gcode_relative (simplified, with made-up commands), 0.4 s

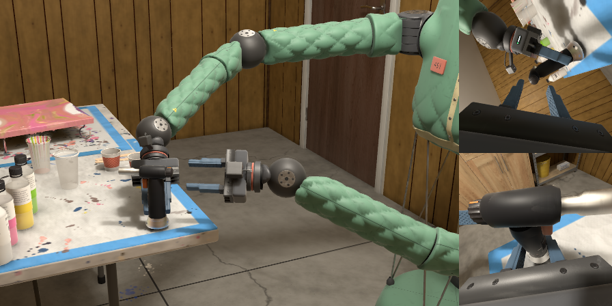R 1039 59 48, 22 76 -61, 96 -28 0, 38. L 963 97 131, 88 -48 0, 34 62 -71, 46. Camera 1387 1270 629, -38 -86 -34, -92 40 0

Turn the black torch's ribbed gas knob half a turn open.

T1 G91 G1 X0.3 Y-0.2 Z-4.8 A0.0 B0.0 C0.0 S0.0
T2 G91 G1 X13.3 Y-7.4 Z0.4 A0.0 B0.0 C0.0 S39.5
